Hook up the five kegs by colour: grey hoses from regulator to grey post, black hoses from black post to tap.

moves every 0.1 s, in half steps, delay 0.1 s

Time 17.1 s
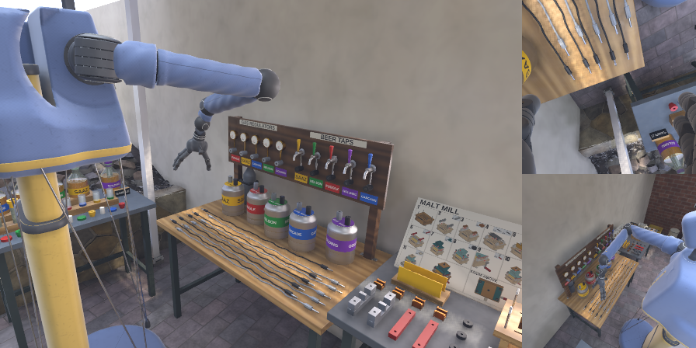C518 R409628668473593524410484460153t500408677i515590678m485590678e502513571

R491512498498492488500e485478534
R493510498499492490500e486480529
R495510497499494490500e485486527
R498508499499494490500e487486525
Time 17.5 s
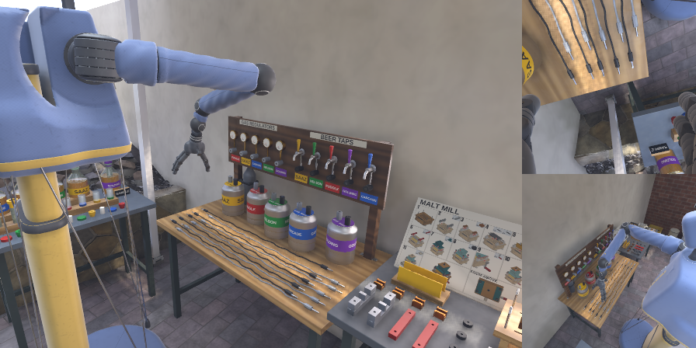C518 R408631667479595521411491455153t500408677i515590678m485590678e498509579

R498508499497494490500e487486525
R498506499498496492500e489486520
R498506499500496492500
R498506499500496494500e489486518
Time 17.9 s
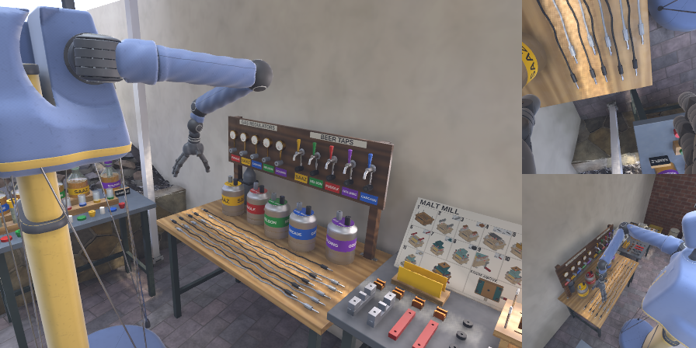C518 R409633667485597520413496451153t500408677i515590678m485590678e495505584

R498504501498496494500
R500500500498496494500
R498502499
R498502499501498496500
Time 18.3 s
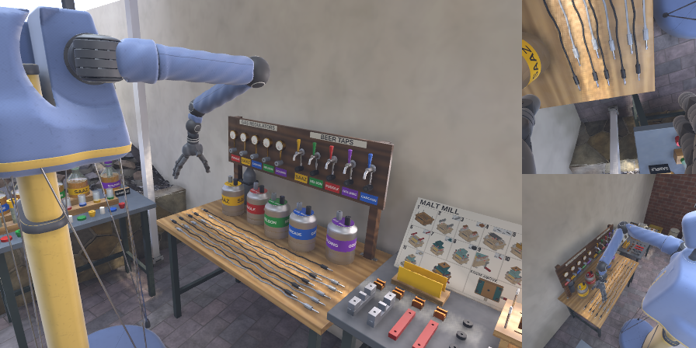C518 R409635667489598519414500448153t500408677i515590678m485590678e493502588

hold
R498500501
hold
hold
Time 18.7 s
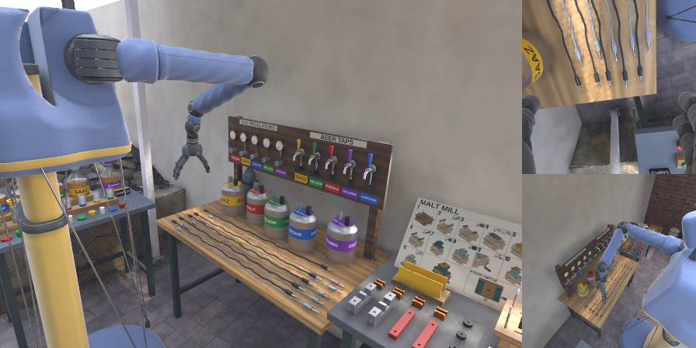C518 R409635667490598519415502448153t500408677i515590678m485590678e492502589

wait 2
R496496501
R494496500
R494496500
hold
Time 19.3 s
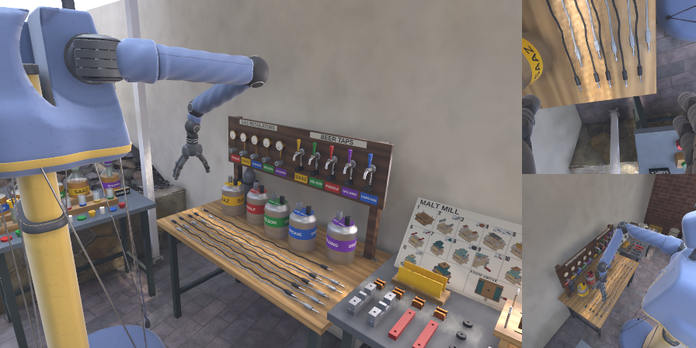C518 R409635667490598519415502448153t500408677i515590678m485590678e492502589

R496498501
hold
R498508507500498500500t500506500i500494500m500494500e495500506
R504540528498494501500t500512500i500488500m500488500
R511570549498488501500i500489500m500489500
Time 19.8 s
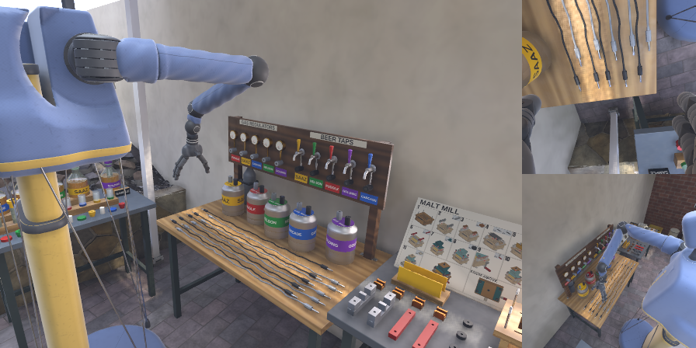C518 R409637668490598519416501446153t500411677i515587679m485587679e492502590

R512592561498486501500t500510499i500490499m500490499
R516596566499484502500t500507499i500489499m500489499
R514600567499484502500t500507500i500489500m500489500e456566540
R516602566500484500500t500506500i500488500m500488500e449562545
